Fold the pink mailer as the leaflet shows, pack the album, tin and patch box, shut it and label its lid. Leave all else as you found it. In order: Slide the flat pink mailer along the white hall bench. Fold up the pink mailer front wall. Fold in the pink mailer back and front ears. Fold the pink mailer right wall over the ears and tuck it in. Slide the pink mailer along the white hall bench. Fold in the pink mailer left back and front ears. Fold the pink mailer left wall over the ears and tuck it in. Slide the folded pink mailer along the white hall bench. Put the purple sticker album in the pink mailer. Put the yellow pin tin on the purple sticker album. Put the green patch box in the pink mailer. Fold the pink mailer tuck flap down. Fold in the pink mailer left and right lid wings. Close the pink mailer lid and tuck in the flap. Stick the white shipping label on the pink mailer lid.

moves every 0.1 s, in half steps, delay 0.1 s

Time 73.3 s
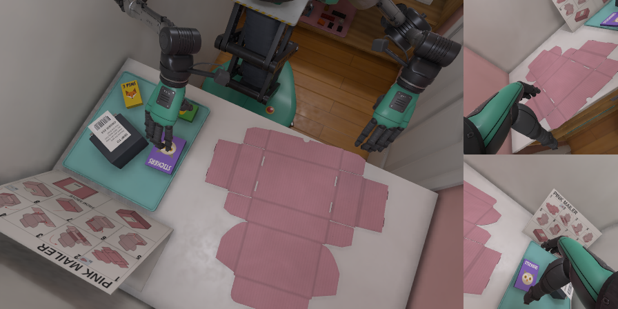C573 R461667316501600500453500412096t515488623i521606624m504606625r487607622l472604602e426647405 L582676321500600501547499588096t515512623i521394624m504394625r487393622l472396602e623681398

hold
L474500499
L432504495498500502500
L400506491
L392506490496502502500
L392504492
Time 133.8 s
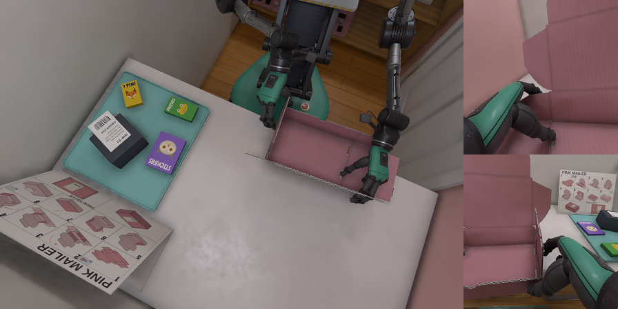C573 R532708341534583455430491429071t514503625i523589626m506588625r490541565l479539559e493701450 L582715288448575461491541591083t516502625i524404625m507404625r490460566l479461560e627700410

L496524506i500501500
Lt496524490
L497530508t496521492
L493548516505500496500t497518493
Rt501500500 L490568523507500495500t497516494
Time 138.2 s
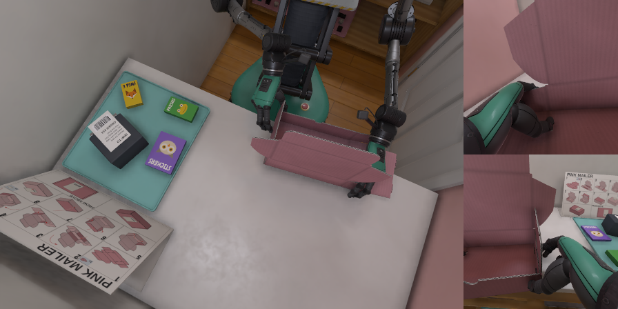C573 R528707338537582457435490425057t516513625i523588626m506581624r490541564l479539558e489700449 L582719293448577462492539592059t525477623i525401625m506406625r490460564l478460558e628701414

Rt500518496i501483499m500492499r500500497
Rt500509498i501484499m500496500l500500498
R503504492500498500500t500504499i501486499m500500501r500500497l500500498
Rt500501500i502489500m500503502l500500498
Rt499500500i502490500m500504502r500501497l500501498
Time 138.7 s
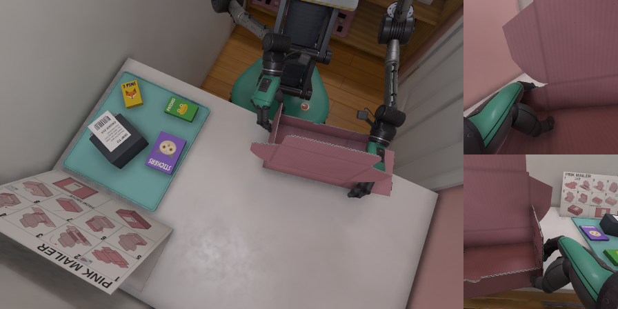C573 R528707338536582456434490426045t516519624i522585625m506572624r490540559l479539554e490700448 L582720293448577462491539591058t526477623i525401625m506406625r490460564l478460558e628701414

Rt499500500i502492500r499501499
Rt499499500i502493500m500502500r499501500l500501500
R506502493499496503500i501494500m500502500l500500501 L496546500
R503500492496496506500t500497500i501496500m500505500r500500503l500500503 L496550500
R503498490493496509500t500494500i502499500m500507500r500499504l500499503 L496552500
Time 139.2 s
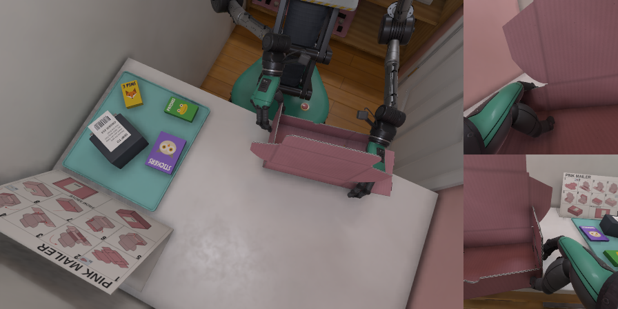C573 R527707338535583456434488426049t515516624i522584625m506576625r490541559l478540553e489700448 L582720293448577462491540591058t526477623i525401624m506406625r490460564l478460558e628701414

R500494489491494514500t500493500i502501500m500508500 L495554498
R500492489488494518500l500500502 L495554498
R500490489485494521500i503501500r500500502
R500492489485494521500r500500502l501500502
R501492491485494521500r500500502
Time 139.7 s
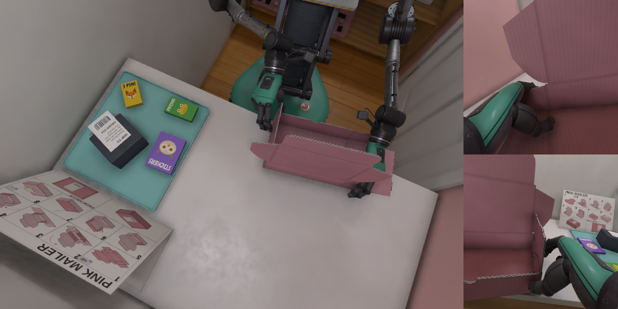C573 R527705337525582448440471426062t515508624i523586625m506585625r490540563l478540557e488700449 L582720293448576462491540591059t527477623i525400624m506406625r490460564l478460558e628701414

R501492493485494521500i502499500r500500502
R502494495488496518500t500502500r500500502l500500502
R501496493492496512500t500507500i500497500m500498500r500500501l500500501
R501500493t500510500i500496500m500496500r500500498l500500499
Rr500500497l501500497
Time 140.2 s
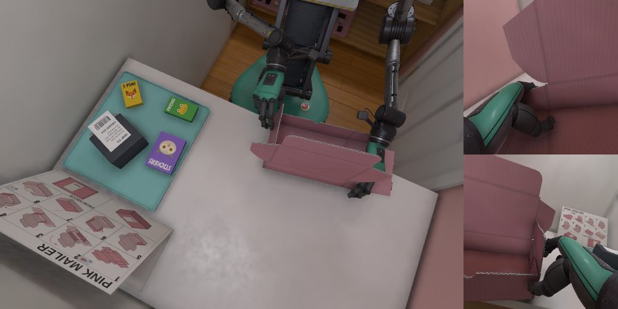C573 R526703337515579440448455428063t515506624i523586625m506584625r490540566l478539559e486700451 L582720293448576462491540591059t527477623i525400624m506406625r490460564l478460558e628701414

Rr500500497
Rt500509500i500495500r500500497l501500498
Rm500499500r500500497l500500498
Rt500507500l500500498
Rt500505500i501497500m500501500r500501498l500501498
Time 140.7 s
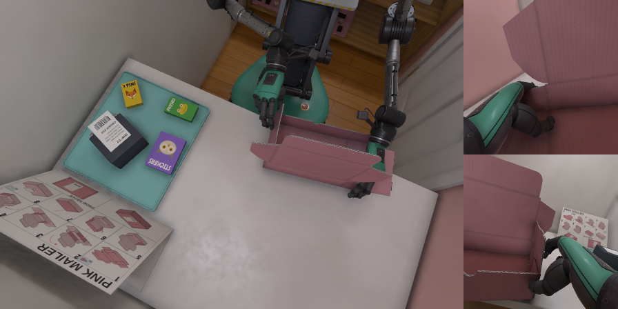C573 R526702337515579440448455428058t515510625i523585625m506581625r490540561l479540555e485699451 L582720293448576462491540591059t527477623i525400624m506406625r490460564l478460558e628701414

Rt500503500m500501500
Ri501498500r500501500l500500501
R503504490502496506500t500501500i501499500m500501500r500500502e489496489
R508504488505486517500r500500503l501499502
R513504484510480526500m500501500l501500502
R519506482516478528500t500501500r500500502
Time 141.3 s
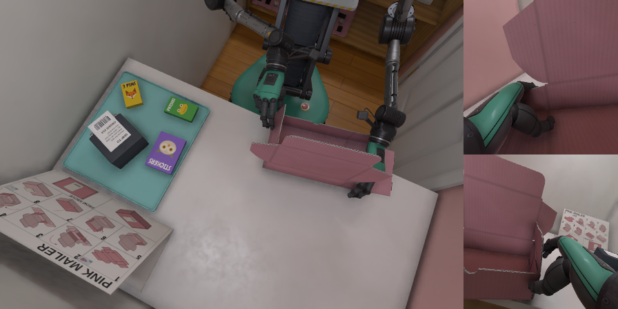C573 R526702337513580441453453426059t515509625i522585625m506582625r490541561l478540556e483699449 L582720293448576462491540591059t527477623i525400624m506406625r490460564l478460558e628701413

R522508480519476527500m500501500r500500502l500500502
R525512481520474524500
R521514483521470520500t500503500
R517512484521466515500t501505500i502495500m500499500
R515512483522466513500m500498500r500500498l500500498
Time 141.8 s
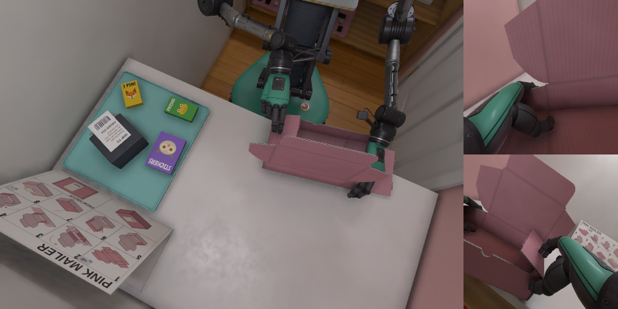C573 R531703335504590456483458411061t514509625i523586625m506583625r490541564l479540558e478694438 L582720293448576462492540591059t526477623i525400624m506406625r490460564l478460558e628701413

R515512483526468511500
R515514483530474510500t501503500i500499500m501499500r500500498e485472448
R514518481534480510500i500501500
R512520482537484511500t500502500
R510522483541490511500r500500501l501500501
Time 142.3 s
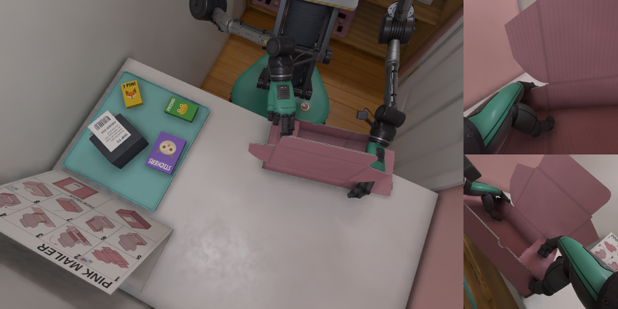C573 R534704333503598479508478403059t515509625i524583625m506583624r490541562l478540556e476688425 L582720293448577462492540591059t526477623i525400624m506406625r490460564l478460558e628700413

R508522482541496511500t501502500m500500501
R508522482541500511500r500500502
R505520485534502510500i500501500l500500501
R502514488519500505500t500502500
R499508492507500501500r500500501l500500501
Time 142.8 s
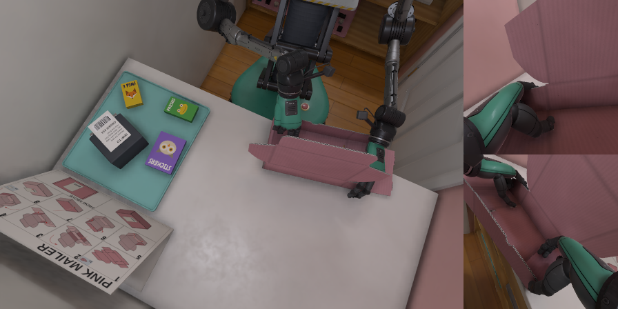C573 R536707332494599508511509401060t515508625i524583625m506583624r490541564l479539557e483684413 L582720293448577462492540591059t526477623i525400624m506406625r490460564l478460558e628701413

hold
hold
R498510494509508507500
R496512495518514512500e511480470
R495512493516520513500t500501500e506472465
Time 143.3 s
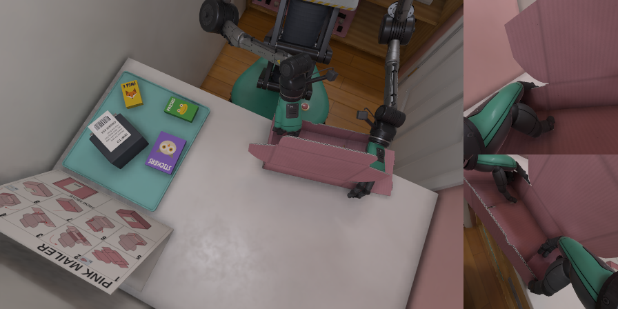C573 R536708333491599514508515401060t515509624i524584625m507584625r490541565l479539558e484683411 L582720293448577462492540591059t526477623i525400624m506406625r490460564l478460558e628701413

R491510493508522514500e506480476
R491506493500522511500e509492490 L496554500
R491504495495516509500m499499500
R486506503493492505500l500500501
R478510511494466500500
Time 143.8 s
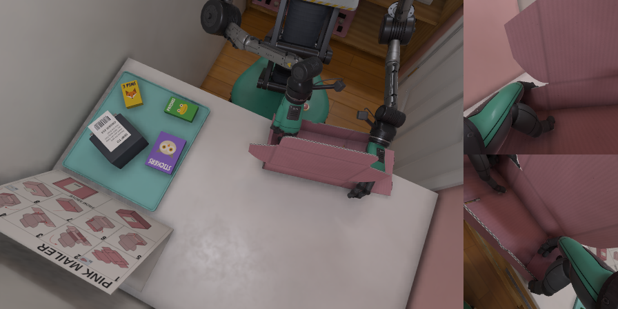C573 R534709333484597518491517402060t515509624i524584625m507585625r490541565l479539558e486679406 L582720293448576462492540591059t527477623i525400624m506406625r490460564l478460558e628700414

R478512511494454500500r500500501
R481512507494452500500m499498500e455508538
R484510502494450500500e457506537
R482510499494450500500t500501500l500500499e455498533
R481510497494450500500t500499500i500501500m499498500r500500501l500500501
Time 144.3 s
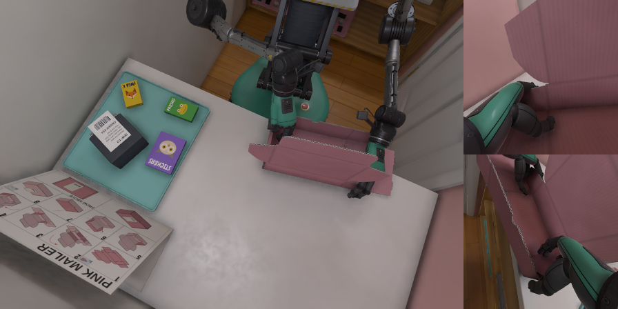C573 R529710336478598502536509407060t515509625i524584625m507586625r490541565l478539559e472680416 L582720293448577462492540591059t527477623i525400624m506406625r490460564l478460558e628701413

R483510496493454499500
R489508494496472500500t500499500
R495506493m500497500
R499504492502498499500
hold
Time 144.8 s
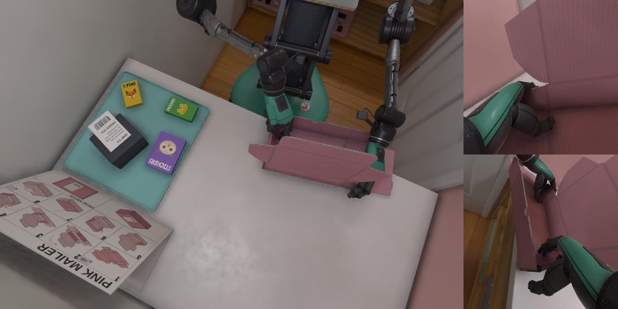C573 R527711336479597493555506417061t515509625i524585625m506586625r490541566l478539560e467679419 L582720293448577462492540591059t527477623i525400624m506406625r490460564l478460558e628700414

hold
R500504494m499497500 L500506494502500499500
hold
hold
Rm499498501 Li500506501m500504500
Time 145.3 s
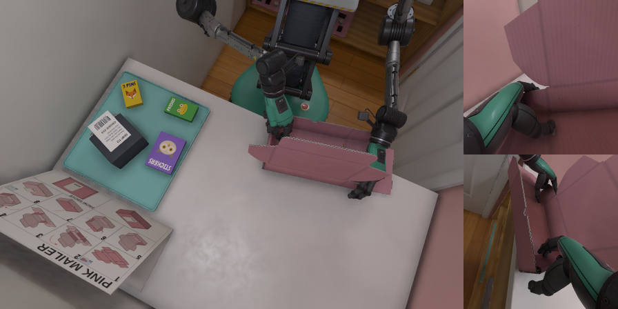C573 R527711335479598494555506417061t515509625i524585625m506584625r490541566l478539560e467679419 L582718292448576462491539592064t524484624i524404625m506406625r490460565l478460558e628701413

L501516502499500498500
L500516500t490514500i500505500r500500501l500501501
R497502499 Lt488517500i500503500
R494504500 Lt486519499r500500502
Rm500497499 Lt484521499i500501500r500500501
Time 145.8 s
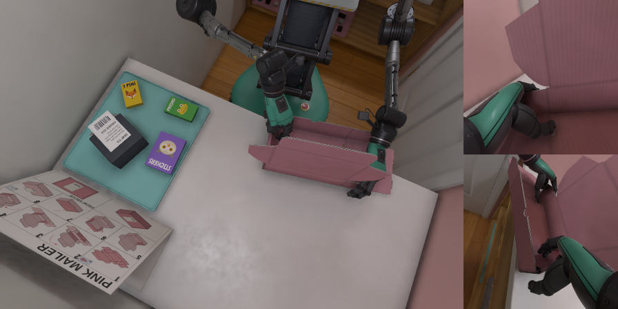C573 R526711335479598494555506417061t515509625i524585625m506585626r490541566l478539560e467679419 L582718292447576462491540591060t524485624i524410626m506410625r490460566l478461559e627701413

Lt482523498l501500500
R497502499 Lt481524497
Lt480526496
Lt479527495
Rm499497499r499499500 Lt478528494
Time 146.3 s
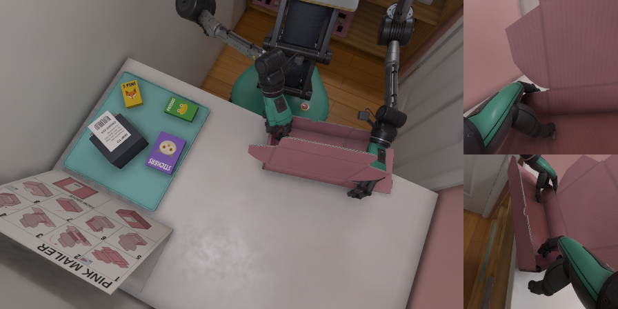C573 R526711335479598493555506417061t515509625i524585625m507585626r490541566l478539560e467679419 L581717292447575461490540591063t521488625i524411626m506410625r490460566l479461559e627701413

R499502496498496501500t500503500i500496500m499498499 Lt477528493
R493504488496478501500t500505500i500495500m500499500 Lt477528492
R489506478496460501500i500495500 Lt476529491
R488506475494452500500t500501500i500499500r501501500 Lt476526491
R490508474494450500500t500505499i500498500m499496499r501501499l501500499 Lt476523492
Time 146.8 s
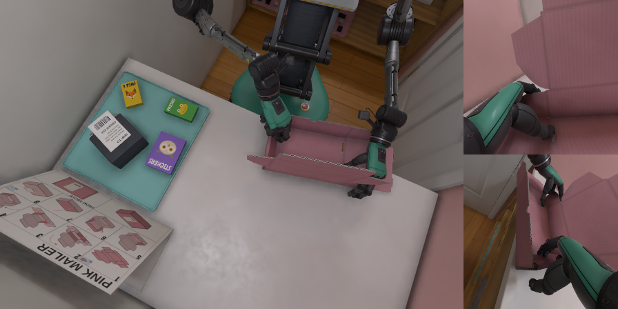C573 R525712332480597487570505429054t515513625i524580625m507585625r489540566l478539560e465677419 L581717292447575461490540591066t519491625i524411626m506410625r490460566l479461559e627701413

R489510472497446508500r500501498l501500498 Lt476520492
R491514471498444516500t500506500i500497500m499494500r500500497l500500497 Lt477518493
R495520472502450525500t500505500i500496500m500495500l500500498 Lt477516493
R499524477507460534500t500497501i500499500m500497501r500500502l500500501 Lt477514494
R504526483510476537500r500499504 Lt477514494
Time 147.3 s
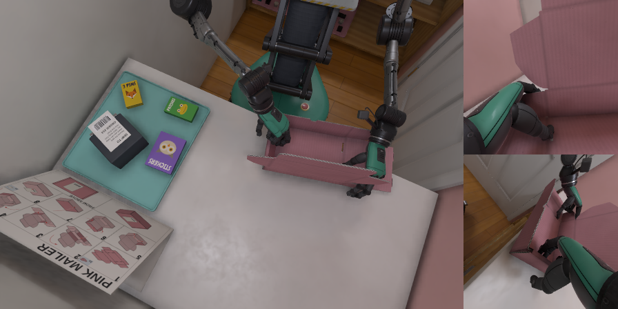C573 R523713326476594474593514467044t515519624i524578625m506579625r490540561l478539557e464672414 L581717292447575461490540591065t517490624i524411626m506410625r490460566l479461559e627701413

R505526491512492534500i500501500 Lt481515495
R502522495509500522500r500499506 Lt483516495
Rr500500505 Lt481516495
Rr500500506 Lt482516496
Rr500501505
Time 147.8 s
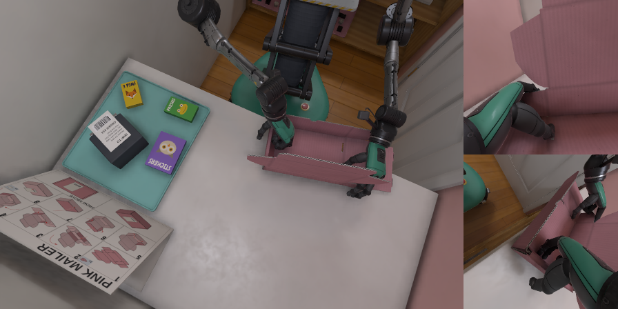C573 R524716324460589477590534474049t515515625i524579625m506579625r490540565l479539559e471668405 L581717292447575462490539591064t520490623i524411626m506410625r490460566l479461559e627701413

Rt500504500m500496500r500501503 Lt483516496
R492510497502496499500t500505500m500495500r500500501 Lt485517496
R491510495502492499500m500495500r500500499 Lt486516496
R493510494t500505499m500500499 Lt488517497
R496510495t500505499 Lt489517497
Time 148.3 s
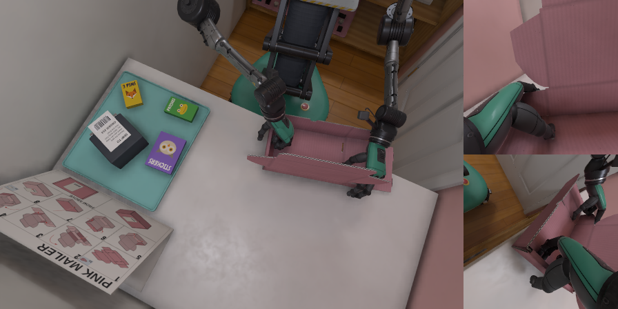C573 R523716324462589476592533478043t515519625i524579625m506576626r490541567l479539559e471668405 L581718292447576461490539591064t522490623i524411626m506410625r490460566l479461559e627701413

R499512496t500504500m500501500 Lt490517498
R500512496t500503500 Lt489517498
R502512495t500503500 Lt488517498
Rt500503500i500502501 Lt489517498
R493510499t499503500
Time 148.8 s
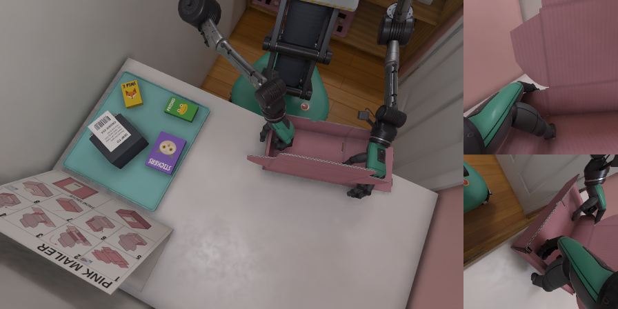C573 R524716324462589476592533478036t516525624i524576625m506577626r490541566l479539559e471668405 L581718292447576461490540591065t523490623i524411626m506410625r490460566l479461559e627701413

R487510499t499503500i500504501 Lt489516497
Rt500503500
Rt500503500
Rt500503500 Lt488517498
Rt500503500
Rt500503500
R491512499500500500500 Lt488516498
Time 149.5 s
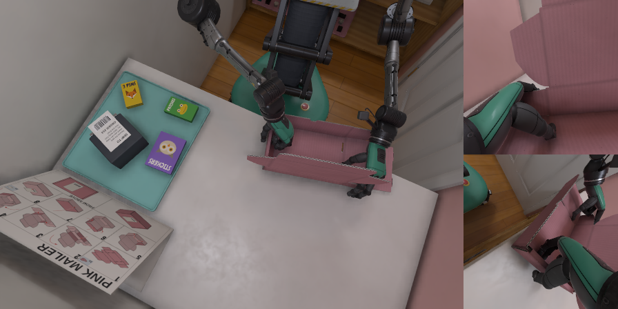C573 R524716324462589476592533478032t515530624i524578625m506577626r490541566l479539559e471668405 L582718292447576461490540591065t523490622i524410625m506410625r490460566l479461559e627701413

R490510497497500488500t500502500
R488508498495502476500t500503500
R487506501494502470500r500499500 Li500499500
R487504501494502470500t500499500i500499500m500499500 Lt487514498
R489506500t501512496i499493499m500493498r500499499l500500499 Lt485513498i500499500
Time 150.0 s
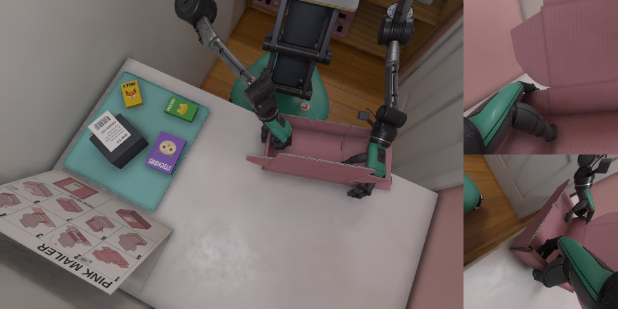C573 R524716324475593473596519477032t515531625i524579626m506577626r490542566l479539559e468670409 L582718292447576462490539591068t526494622i524410625m506410625r490460566l479461559e627701413

R489506500499502492500t503525490i499487498m500488496r500500498l500500497 Li500501500
Rt504533486i499485497m500486495r500500497l501500497 Lt485511499i500501500
R493506499t504531487r500500497
Rt504531487i499493499m500494499r500499496l501501498 Lt484511499r499500500
R497500497t502520493i500498500m500498500r500500499l500500499 Lt486511498
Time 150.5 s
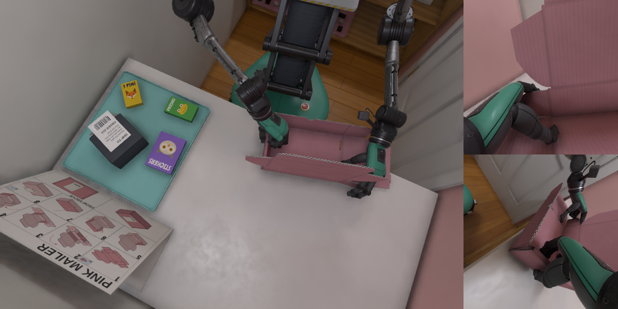C573 R523716324481594471597513477015t515534624i523565623m506563621r489546566l479539556e466671412 L581718292447576462490539592071t526496622i524410625m506410625r490460566l479461559e627701413

R499490498502502499500t501504499i500502500m500501500r500499500l499500500 Lt484511498
R501484497503502501500t500498500i500503500m500503500l500499501 Lt485511498
R503484497t500497500i500503500r500498500l500500501 Lt485512499
Lt483512499
R499498498 Lt484512499
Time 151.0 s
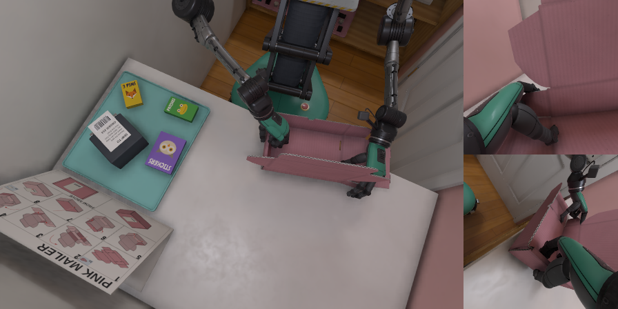C573 R522714324479594473596515477020t514532624i523568624m506566622r489546566l479539556e466670411 L581718292447576462490539592071t526496621i524410625m506410625r489460566l479461559e627701413

R499502498499500498500i500499500 Lr501500500
Lt483511498
Rt501502501i501505502m500505504r501494500l500500503
Rt501503501 Lt482511498
Rm500505502
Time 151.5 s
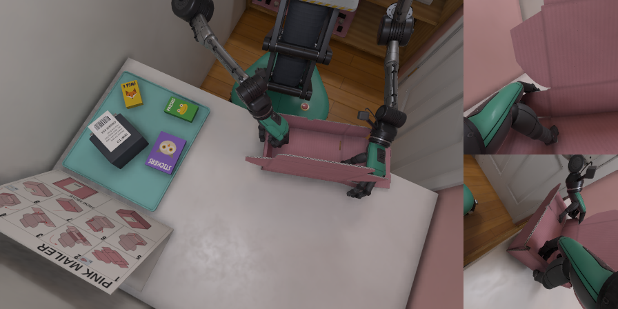C573 R522713324480594472596514477023t515532624i523571625m506569624r490543566l479539558e466670411 L581718292447576462490539592071t525496622i524410625m506410625r490460566l479461559e627701413

Rt500502499i500498500m500499500 Lt481511498
Rt501513495i499491498m500491497r500500498l501500499
Rt503524490i498485497m499486496r500500497l501500497 Lt480511498
R499502498500500496500t503529487i498484496m499485494
R498500501497500482500t503528487i499490497m499491496r500500497 Lt480511498r499499500
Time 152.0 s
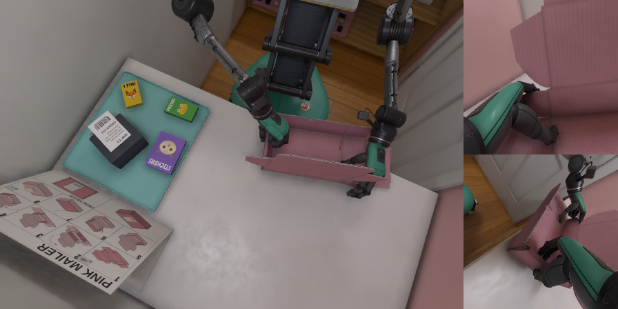C573 R522713324480594472596514477017t515534624i523567624m506566624r490541565l479540558e466670411 L581718292447576462490539592071t525496622i524410625m506410625r490460566l479461559e627701413

R498498501494500468500t503529487i500494498m500494498r500501497l500500498 Lt479510498
R496498500493500462500l500501498 Lt478510498
R497496497493500460500t502527488m500493498r500501498l500501498
R497496497493500460500t502525488i499493498m500491496r500501498l500501498 Lt478510497
R499496496494500464500r500501498l500501498 Lt477509497
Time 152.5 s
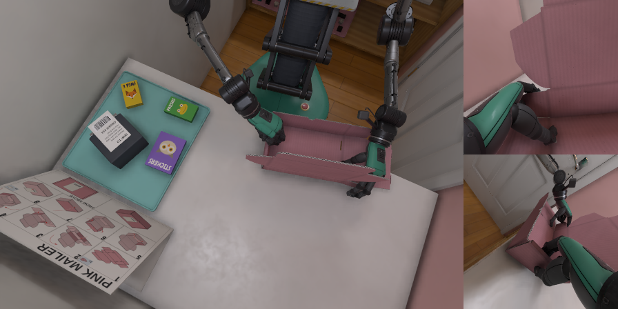C573 R522713324503595468597489477009t516539623i523563624m506564624r490543560l479540555e463674418 L581717292447576462490539592071t523496622i524410625m506410625r490459566l479461559e627701413

R500498496496502478500m499490495r500500498l500501498 Lr500500501
Rm499489495l500501498
Rt502523489 Lt478509497
hold
R502500495501500504500t501515494i500496499m499493497 Lt477509497r500501500
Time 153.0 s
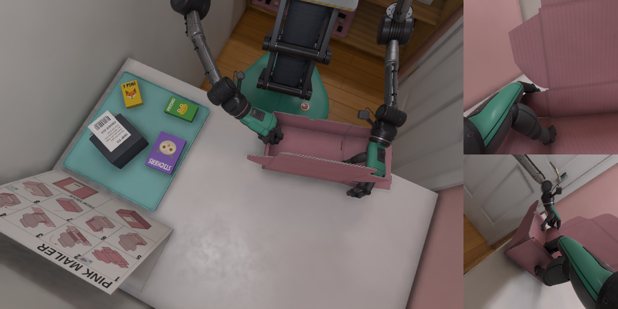C573 R522712324518592464594473478008t515540623i523563624m506564624r490544559l478542552e463677422 L581717292447576462490539592070t521495622i524410625m506410625r490459567l479461559e627701413

R506500493505500517500t500504499i500499500m500498499r500500499
R509502494507500529500t500499500i500501500m500501500r500500501
R511504496508500536500r500500501l500500501e499470466
R509504496509500538500
R509504494509500538500i500499500m500499500 Lr501499499
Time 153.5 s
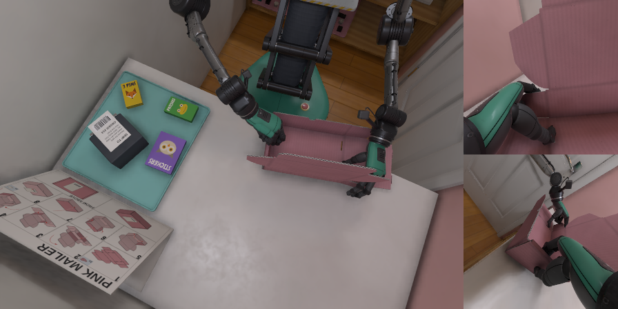C573 R522713324501595468597491477013t515537623i523565624m506565624r490544559l478542552e463674417 L581717293447576462490539592070t520495622i524410625m506410625r490460567l479461559e627701413

R507506495507502534500t500503499 Lt477509496
R505504496504502520500t500504499i500498500
Rt500505499
R500504496501500502500i500497499
Rt500505498
